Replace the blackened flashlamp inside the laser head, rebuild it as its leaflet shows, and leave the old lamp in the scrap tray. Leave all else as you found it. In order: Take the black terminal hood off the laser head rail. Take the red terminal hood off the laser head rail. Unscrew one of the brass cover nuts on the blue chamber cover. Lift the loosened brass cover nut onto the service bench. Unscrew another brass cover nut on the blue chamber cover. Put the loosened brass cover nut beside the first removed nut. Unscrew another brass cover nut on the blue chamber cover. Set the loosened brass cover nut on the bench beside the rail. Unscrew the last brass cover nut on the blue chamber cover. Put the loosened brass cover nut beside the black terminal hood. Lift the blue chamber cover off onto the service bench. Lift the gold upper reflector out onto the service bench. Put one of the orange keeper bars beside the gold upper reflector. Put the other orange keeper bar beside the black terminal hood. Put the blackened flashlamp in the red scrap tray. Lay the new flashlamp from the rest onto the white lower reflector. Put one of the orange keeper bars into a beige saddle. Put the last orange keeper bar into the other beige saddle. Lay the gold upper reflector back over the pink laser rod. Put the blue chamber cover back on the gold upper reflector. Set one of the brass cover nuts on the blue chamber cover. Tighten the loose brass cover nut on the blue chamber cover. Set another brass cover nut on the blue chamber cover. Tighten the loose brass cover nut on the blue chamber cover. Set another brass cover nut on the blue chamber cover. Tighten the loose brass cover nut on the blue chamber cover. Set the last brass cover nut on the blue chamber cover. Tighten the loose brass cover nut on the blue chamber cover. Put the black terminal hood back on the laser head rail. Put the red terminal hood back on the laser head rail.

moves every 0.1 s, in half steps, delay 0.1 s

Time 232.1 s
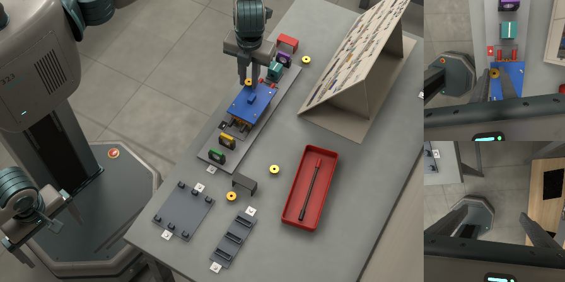C559 R392795365500600500430500429128e322740319 L507812485500600500580500440024e497750569

L496498502500652500500
L496498502500652500500
L496498502500652500500e502498498
L496498502500652500500
L496498502500652500500
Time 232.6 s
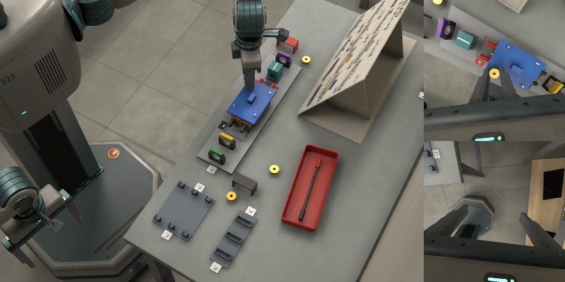C559 R392795365500600500430500429128e322740319 L507812485500600500486500401024e497750569

L496498502500652500500
L496498502500632500500
L496498502500586500500
L496498500500542500500
hold
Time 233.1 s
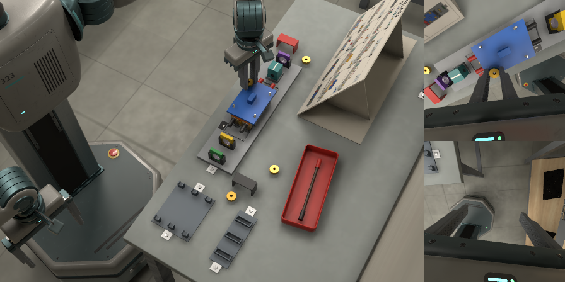C559 R392795365500600500430500429128e322740319 L507812485500600500419500441024e497750569

hold
hold
L496498502500452500510
L496498502500404500500
Re500502500 L498498500500364500500e502494498
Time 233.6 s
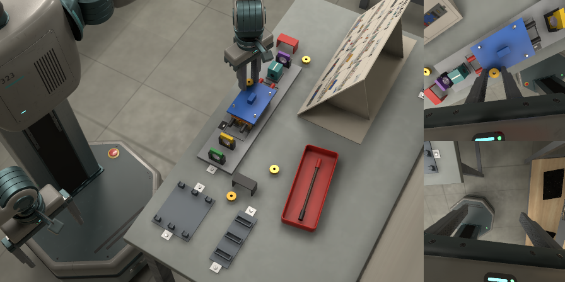C559 R392795365500600500430500429128e322740319 L507812485500600500431500427034e497750569

L498498500500352500500
L500498500500350500500
L498496500500348500500
L498498500500348500500
L498498500500348500500
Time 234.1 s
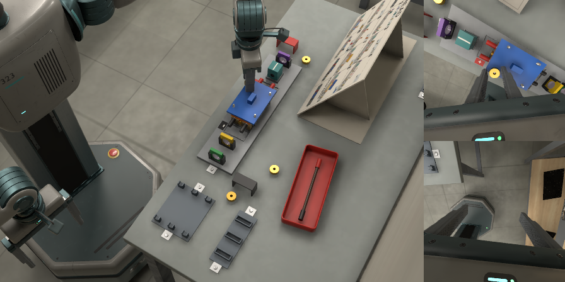C559 R392795365500600500430500429128e322740319 L507812485500600500529500404034e497750569

L498498500500348500500
L498498500500348500500
L498498500500348500500
Re500502500 L496498500500348500500e502494496
L498498500500348500500
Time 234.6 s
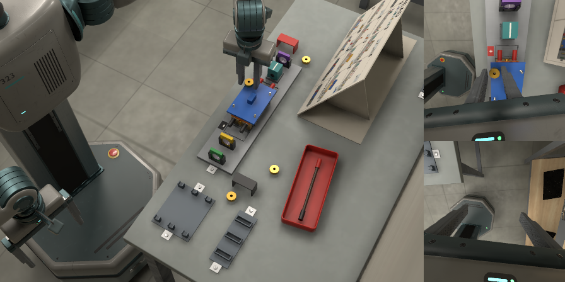C559 R392795365500600500430500429128e322740319 L507813485500600500595500469034e497750569

L498496500500348500500
L498498502500348500500
L496498502500348500500
L496498500500348500500
L498498500500348500500
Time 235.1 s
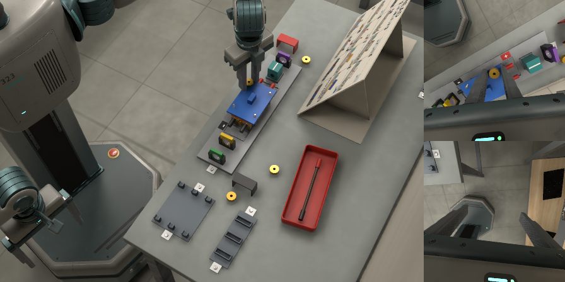C559 R392795365500600500430500429128e322740319 L507812485500600500565500576034e497750570

L498498500500348500500
Re502504500 L498498500500348500500e502496496
L498498500500348500500
L498496500498350500500
L498498500498350500500
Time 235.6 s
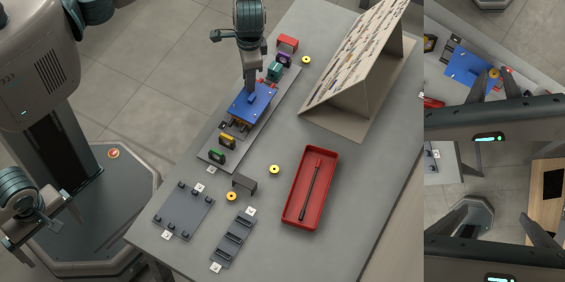C559 R392795365500600500430500429128e322740319 L507812485500600500465500594034e497750569

L496498500498348500500
L496498500500354500500
L498498500500424500500
L498498500500518500479
Re502504500 L498498500500598500500e502496498
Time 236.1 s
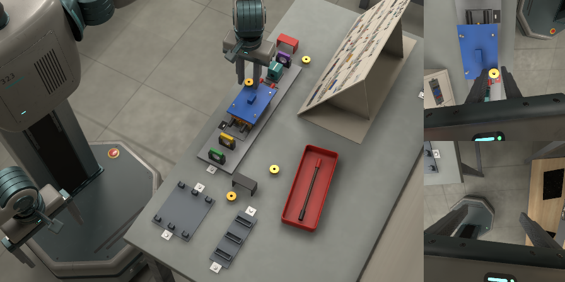C559 R392795365500600500430500429128e322740319 L507813485500600500411500546024e497750569

L496498500500636500500
L496498500500648500500
L496498500500652500500
L496498500500652500500
L496498500500652500500
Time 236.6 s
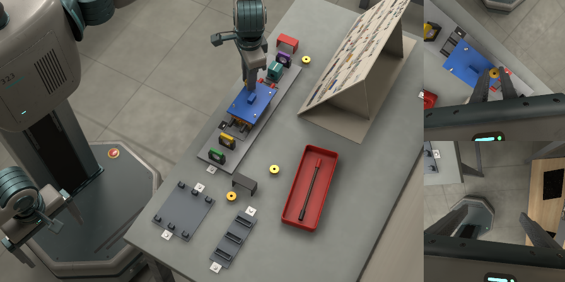C559 R392795365500600500430500429128e322740319 L507813485500600500491500600024e497750569

L496498500500652500500
Re500502500 L496498502500652500500e502496498
L496498502500652500500
L496498502500652500500
L496498502500652500500
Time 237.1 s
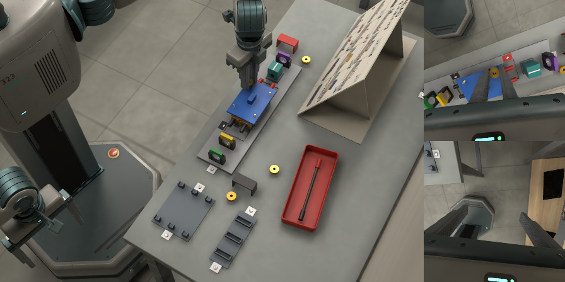C559 R392795365500600500430500429128e322740319 L507813485500600500583500556024e497750569

L496498502500652500500
L496498502500652500500
L496498502500652500500
L496498502500652500500
L496498502500652500500e504498498
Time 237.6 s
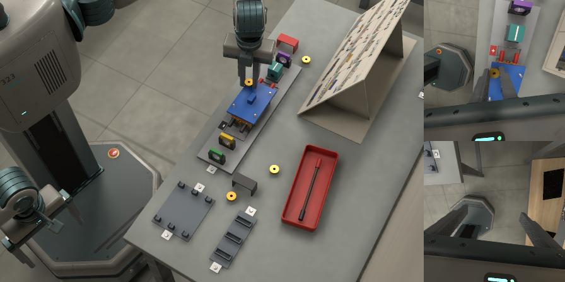C559 R392795365500600500430500429128e322740319 L507813485500600500589500454024e497750569

L496498502500652500500
L498498502500652500500
L498498502500652500500
L498498502500652500500
L498498502500652500500
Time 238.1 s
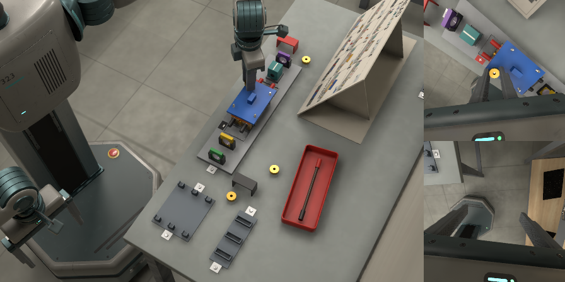C559 R392795365500600500430500429128e322740319 L507813485500600500503500400024e497750569

Re500502500 L498498502500652500500e502496498
L498498502500652500500
L498498500500652500500
L498498500500652500500
L498498500500602500500
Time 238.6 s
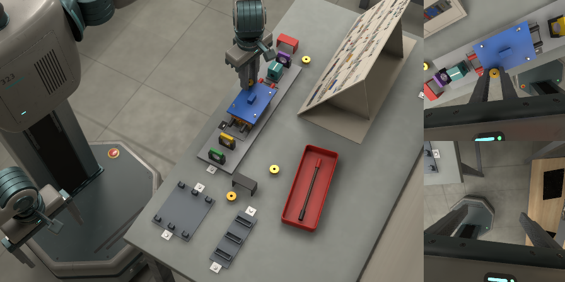C559 R392795365500600500430500429128e322740319 L507813485500600500414500449024e497750569

L496498500500512500500
L496498500500424500510
L496498500500372500500
L498498500500354500500e504498498
L498498500500348500500
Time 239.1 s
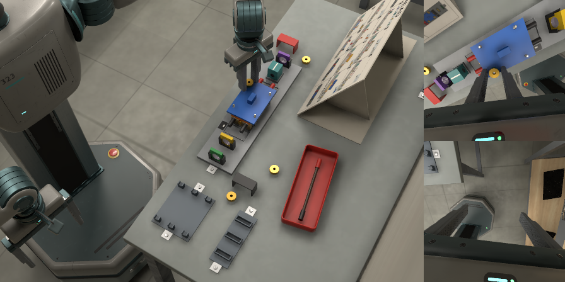C559 R392795365500600500430500429128e322740319 L507813485500600500436500423034e497750569

L498498500500348500500
L498498500500348498500
L498496500500348498500
Re500502500 L498498502500348500500e502496498
L498498502500348500500
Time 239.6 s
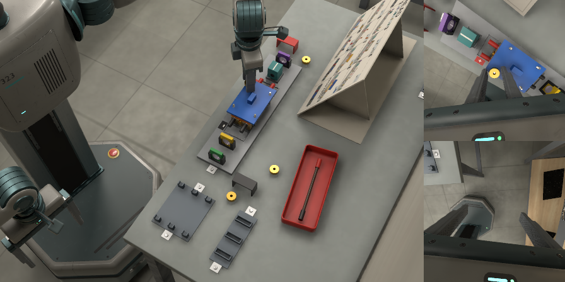C559 R392795365500600500430500429128e322740319 L507813485500600500537500407034e497750569

L498498500500348500500
L496498500500348500500
L496498500500348500500
L498498500500348500500
L498498500500348500500
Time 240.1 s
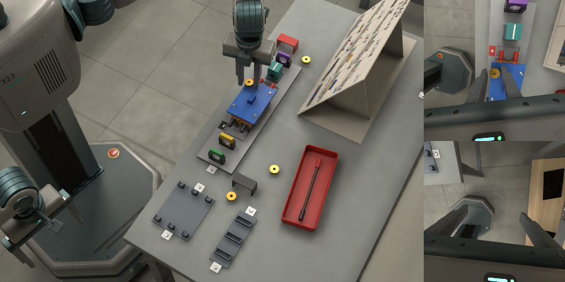C559 R392795365500600500430500429128e322740319 L507813485500600500599500488034e497750569

Re502504500 L498498500500348500500e502496496
L498498500500348500500
L498496500500348500500
L498498500500348500500
L498498500500348500500
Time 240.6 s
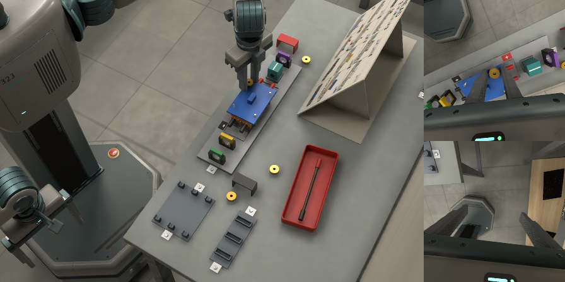C559 R392795365500600500430500429128e322740319 L507813485500600500559500581034e497750569

L498498500500348500500
L496498500498348500500
L496498500498348500500e502496500
L496498500498348500500
L498496500500348500500
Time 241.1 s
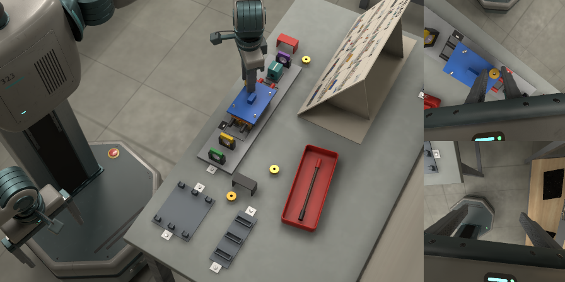C559 R392794365500600500430500429128e322740319 L507813485500600500457500590034e497750569

L498498502500348500500
L498498500500362500500
L498498500500406500500
hold
L498498500500484500500
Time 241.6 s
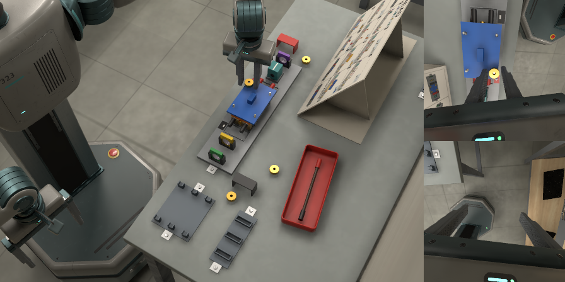C559 R392795365500600500430500429128e322740319 L507813485500600500404500530034e497750569

hold
hold
L498498500500548500479
L498498502500594500500
L498498502500634500500
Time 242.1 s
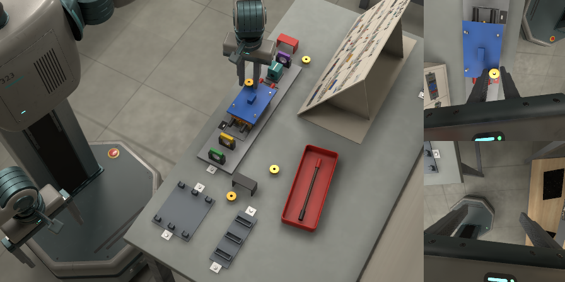C559 R392795365500600500430500429128e322740319 L507813485500600500411500546024e497750569

Re500502500 L496498502500648500500e502496498
L496498502500652500500
L496498500500652500500
L496498500500652500500
L496496500500652500500
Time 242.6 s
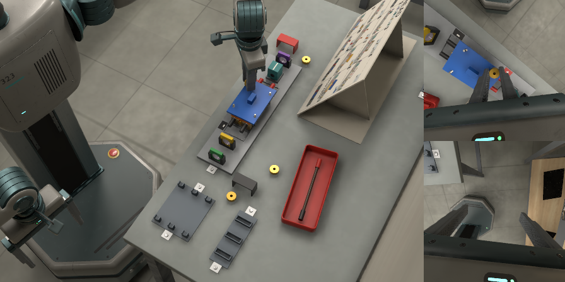C559 R392795365500600500430500429128e322740319 L507813485500600500496500600024e497750569

L496496500500652500500
L496496502500652500500
Re500502500 L496496502500652500500e502496498
L496496502500652500500
L496496502500652500500
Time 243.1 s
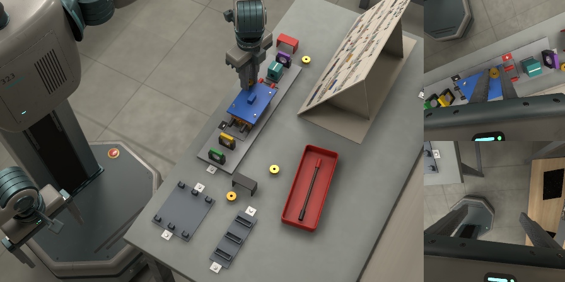C559 R392795365500600500430500429128e322740319 L507813485500600500586500552024e497750569

L496496502500652500500
L496496500500652500500
L496496500500652500500
L496496500500652500500
L496496502500652500500e504498498
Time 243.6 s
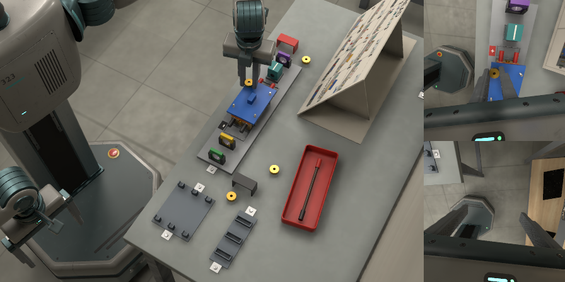C559 R392795365500600500430500429128e322740319 L507813485500600500587500450024e497750569

L496496502500652500500
L496496502500652500500
L496496502500652500500
L496496502500652500500
L496496502500652500500e504498498
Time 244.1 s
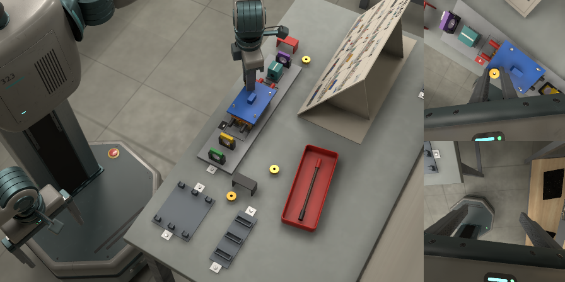C559 R392795365500600500430500429128e322740319 L507813485500600500498500400024e497750569

L496496502500652500500
L496496502500652500500
L496496502500652500500
L496496502500650500500
L496496502500584500500
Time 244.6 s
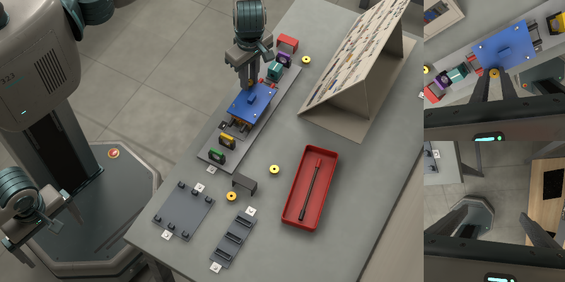C559 R392795365500600500430500429128e322740319 L507813485500600500412500453024e497750569

L496496502500492500510
Re500502500 L496496502500408500500e504494496
L498496500500366500500
L500496498500352500500
L498498498500348500500
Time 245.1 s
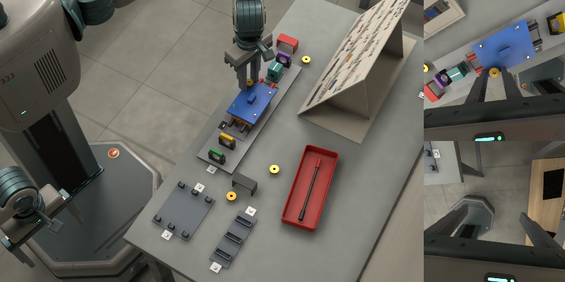C559 R392795365500600500430500429128e322740319 L507813485500600500439500420034e497750569

L498498500500348500500
L496498500500348500500
L498498502500348500500
L498498500500348500500
Re502504500 L498498500500348500500e502496496
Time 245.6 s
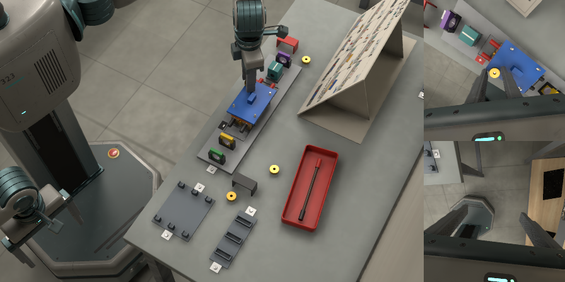C559 R392795365500600500430500429128e322740319 L507813485500600500541500409034e497750569

L498498500500348500500
L498498500500348500500
L496498502500348500500
L498498500500348500500
L496498500500348500500
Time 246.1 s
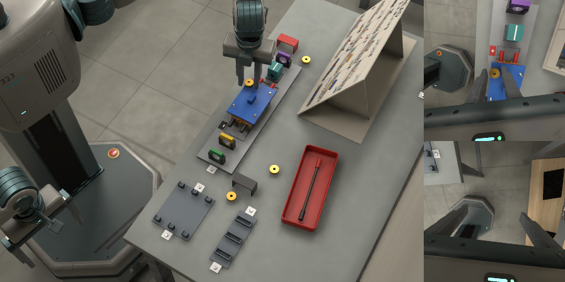C559 R392795365500600500430500429128e322740319 L507813485500600500600500492034e497750570

L498498500500348500500
Re502504500 L498496500500348500500e502496496
L498496500500348500500
L498498500500348502500
L496498500500348502500
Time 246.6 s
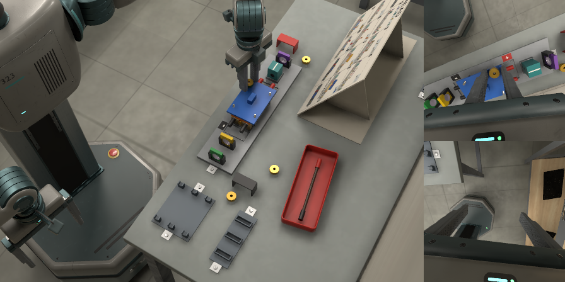C559 R392795365500600500430500429128e322740319 L507813485500600500555500583034e497750569

L498498500500348500500
L498498500500348500500
L498498500500348500500
Re500502500 L498498500500348500500e500494500
L496498500500348500500
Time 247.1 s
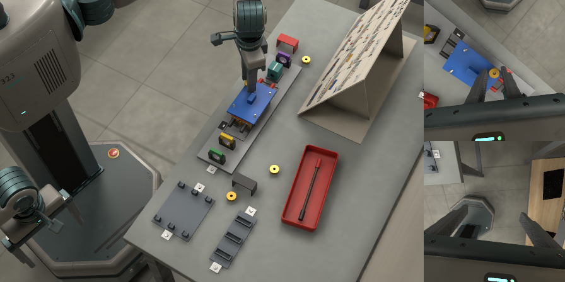C559 R392795365500600500430500429128e322741319 L507813485500600500453500588034e497750569

L498498500500348498500
L496498500500392498500
L498498500500480500500
L498498500500570500479
L498498500500626500500
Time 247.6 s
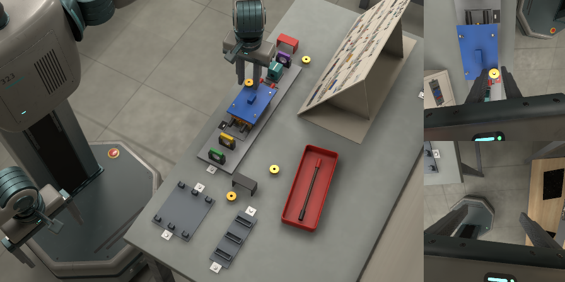C559 R392795365500600500430500429128e322741319 L507813485500600500416500554029e497750569

L498498500500646500500
L496498502500650500500
L496498502500652500500
Re502504500 L496498502500652500500e500496498
L496498502500652500500
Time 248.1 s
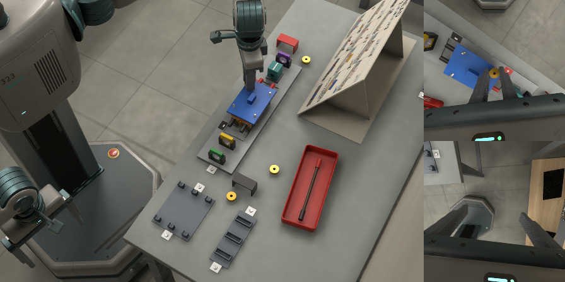C559 R392795365500600500430500429128e322741319 L507813485500600500494500600024e497750569

L496498500500652500500
L496498500500652500500
L496498500500652500500
L496498500500652500500
L496498502500652500500
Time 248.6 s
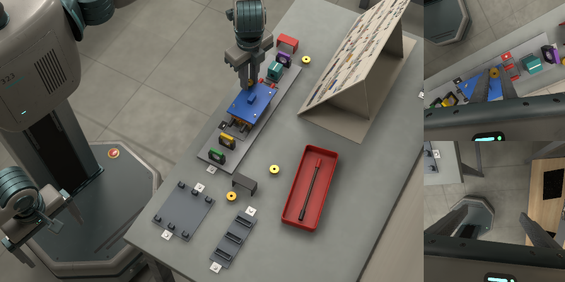C559 R392795365500600500430500429128e322741318 L507813485500600500590500545024e497750569

L496498502500652500500e504498498
L496498502500652500500
L496498502500652500500
L496498502500652500500
L496498502500652500500
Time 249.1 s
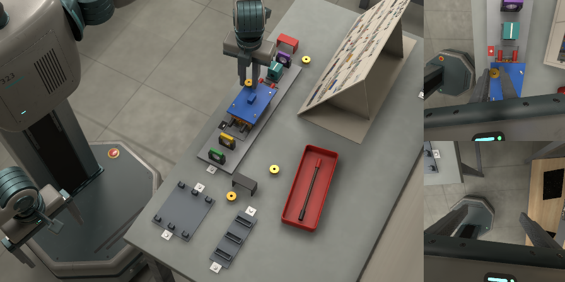C559 R392795365500600500430500429128e322741318 L507813485500600500582500443024e497750569

L496498502500652500500
Re500502500 L496498500500652500500e502496496
L496498500500652500500
L496498500500652500500
L496498502500652500500
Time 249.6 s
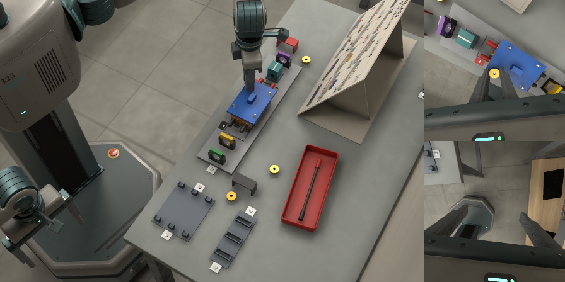C559 R392795365500600500430500429128e322741318 L507813485500600500490500400024e497750569

L496498502500654500500
L496498502500654500500
L498498500500654500500
L498498500500642500500
L498498500500602500500
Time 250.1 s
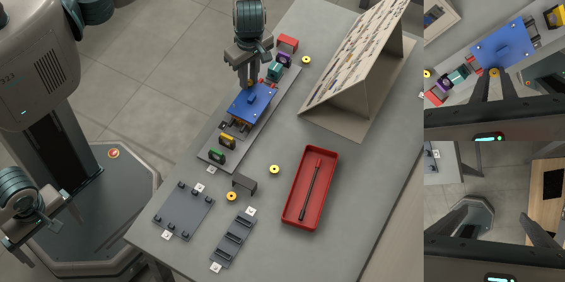C559 R392795365500600500430500429128e322741319 L507813485500600500409500459025e497750569

hold
L498498498498522500500
hold
hold
L498498500500502500511
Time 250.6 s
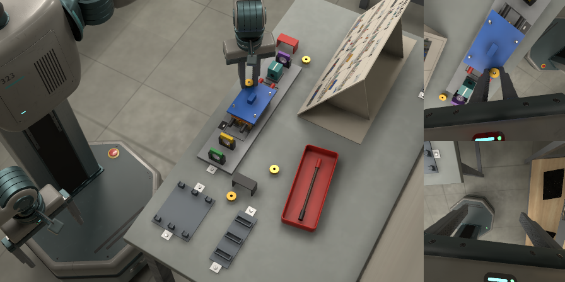C559 R392795365500600500430500429128e322741318 L507813485500600500402500483024e497751569

hold
hold
L496498500
hold
L496486500
Re500502500 L498470500e502488496
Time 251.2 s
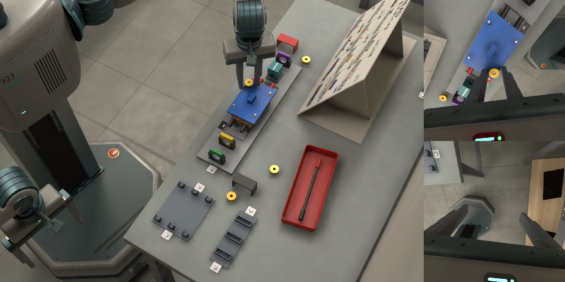C559 R392795365500600500430500429128e322741318 L507813485500600500401500483035e497751569

L500460494500490500500
L503460482500474500500
L507470457500442500500
L514482427500408500500
L522492400500382500500
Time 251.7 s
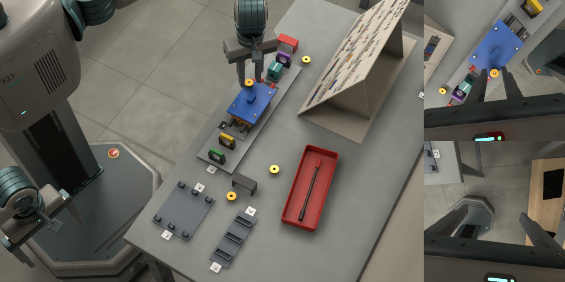C559 R392795365500600500430500429128e322741319 L508807481500600500406500465035e499749567

Re502504500 L525498382500368500500e555496380
Re500496500 L528498370500362498503e550494369
L528498364500358498500e548494361
L528500362500356498500e541498355
L528514360500356498500e532502358
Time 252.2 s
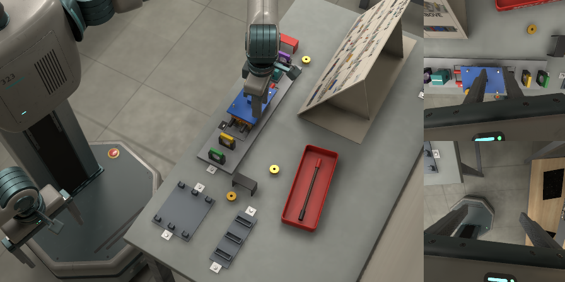C559 R392795365500600500430500429128e322740319 L514806454499600500482500402038e511748538

L530534362500356498500e524510360
L528558370500360498500e516520367
L525572382498366498500
L519566409498388498500
L512550437498414498500
